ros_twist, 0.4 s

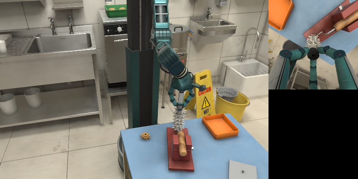R 593 -146 1031, 0 0 -100, -8 -100 0, 25, tips 0 -21 152, 19 11 152, -17 10 152. Base. Camera 1275 -638 1591, -80 33 -50, 39 92 -2

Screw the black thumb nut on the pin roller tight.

twist: {linear: {x: -0.001, y: 0.001, z: 0.000}, angular: {x: -0.02, y: -0.01, z: -1.96}}
gripper: {position: 0.010}
thumb: {thumb_x: 0.000, thumb_y: 0.006, thumb_z: -0.003}
index: {index_x: -0.007, index_y: -0.004, index_z: -0.005}
middle: {middle_x: 0.008, middle_y: -0.004, middle_z: -0.005}
cmd_vel: {linear: {x: 0.000, y: 0.000}, angular: {z: 0.000}}
